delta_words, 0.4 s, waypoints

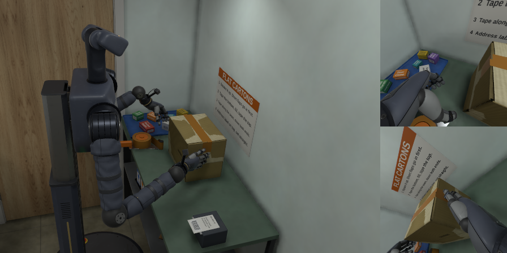R 66 953 1419, -25 3 97, 94 25 24, 29, tips 56 104 74, 27 143 97, 5 151 105, -18 145 98, -40 125 83. L -74 991 1759, 41 84 -35, -44 -16 -89, 71, tips 15 -4 125, 21 -90 126, 4 -90 125, -13 -91 121, -28 -92 108. Base. Camera 1153, 4 50 87, 100 -8 0

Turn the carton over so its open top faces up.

R right 0 close 1t501500500i500499500m500503496r500500500l500500500 L right 9 up 4 near 16 tipnear 19 cw 10 tipright 19 open 1t500500500i500500500m500500500r500500500l500500501
